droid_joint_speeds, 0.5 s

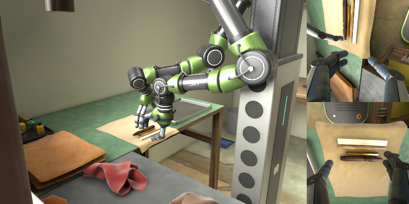R joints -55 23 60 -28 -113 -45, 383 132 62, 0 -1 -100, -11 99 -1, 122, tips 0 -70 146, 12 69 147, -12 69 147. L joints 8 -42 121 0 -79 -8, 272 235 72, 64 0 -77, -77 1 -64, 48, tips 0 33 146, 12 -32 147, -12 -32 146. Torso joints 715. Base. Camera -468 974 534, 66 -68 -30, -72 -69 -1

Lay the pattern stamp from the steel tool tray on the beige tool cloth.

[0.17, -0.15, 0.21, -0.11, 0.05, -0.25, 0.37, 0.000, 0.035, -0.001, 0.000, -0.035, 0.000, 0.000, -0.034, 0.000, 0.00, 0.00, 0.00, 0.00, 0.00, 0.00, 0.62, 0.000, 0.000, 0.000, 0.000, 0.000, 0.000, 0.000, 0.000, 0.000, 0.000, 0.000, 0.000, 0.000]
